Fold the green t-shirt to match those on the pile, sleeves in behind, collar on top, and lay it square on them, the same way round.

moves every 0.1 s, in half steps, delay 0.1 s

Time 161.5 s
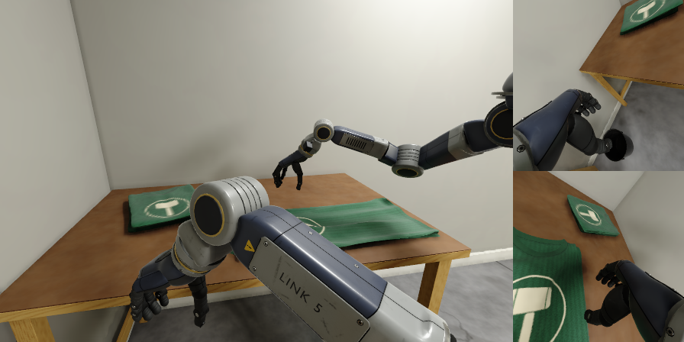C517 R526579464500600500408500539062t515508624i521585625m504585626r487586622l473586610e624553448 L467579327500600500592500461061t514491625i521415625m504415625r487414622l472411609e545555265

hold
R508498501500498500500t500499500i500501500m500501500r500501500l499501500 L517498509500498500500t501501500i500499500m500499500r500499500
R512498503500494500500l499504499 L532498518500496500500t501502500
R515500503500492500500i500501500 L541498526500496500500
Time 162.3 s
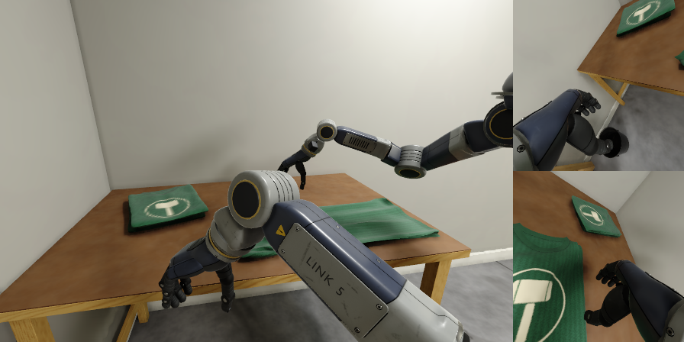C517 R529579465500600500406500533064t515507624i521586625m504587625r487587622l472589609e628554449 L479579335500600500594500465064t515493625i521413625m504413625r487413622l472410609e547560268

R515502503501492502500t500499500i500501500m500501500 L562500550500494500500t500501500i500499500m500499500r500499500l501499500
R515502503500492500500t500499500 L566502555499492498500
R515502503500492500500t500499500i500501500m500501500l500502499 L568502561499492498500t500501500i500499500m500499500r500499500
R517502505500492500500t500499500 L570502564500492500500l500499500
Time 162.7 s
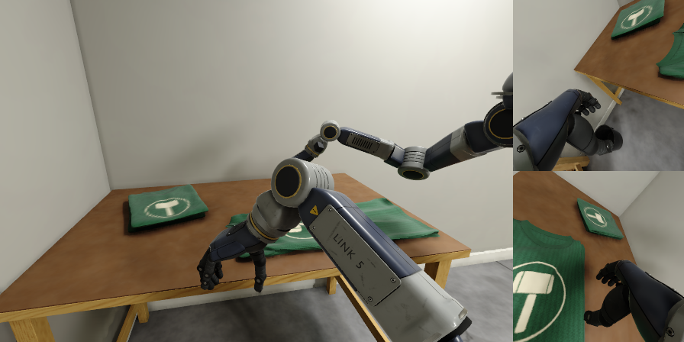C517 R532580467500600500404500528066t515506624i521587625m504588625r487588622l472589609e631555449 L493580347500600500596500471066t515494625i521413625m504413625r487412622l473410609e547562275

R515502503500492500500t500499500i500501500m500501500r500501500 L573502565500492500500t500501500i500499500m500499500r500499500e491502547
R515502503500492500500t500499500 L575502566500492500500e488496553
R517502502500492500500t500499500i500501500m500501500 L573500567500492500500t500501500i500499500m500499500r500499500l500499500e490496561
R517504502500490500500 L573502567502492499500e493498569
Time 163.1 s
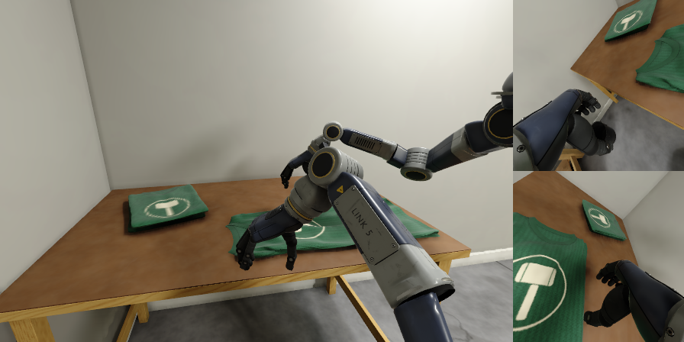C517 R536581468500600500402500521068t515505625i521588625m504588625r487589622l473588610e634556449 L509580362499600500597501477068t515495625i521412625m504412625r487411622l473410609e545562286

R515504503500490500500t500499500r501501500l499504499 L573504567500490500500t500501500i500499500m500499500e495496572
R517504505500492500500 L570504567499490498500e499492577
R518502504500492500500t500499500i500501500m500501500 L568502564500490500500t500501500m500499500r500499500e505492575
R517504502500490500500 L564504559500490500500e510492571
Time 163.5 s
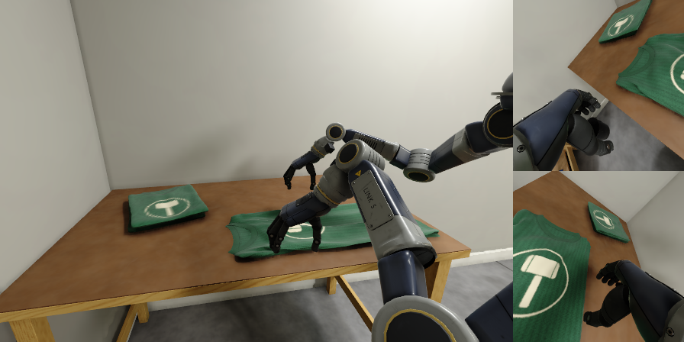C517 R539582469500600500401500515069t515505625i521589625m504589625r488590622l472591609e636557449 L524581377500600500599500484069t515495625i521411625m504411625r487411622l473409608e545561303

R517504502500490500500t500499500l500501500 L562504556500490500500t500501500i500499500l500499500e513492571
R518506504500490500500 L559506556502490499500e517490570
R520508502500490500500t500499500m500501500r500501500 L556508555502490499500m500499500r500499500
R520510502500488500500 L556510555500488500500
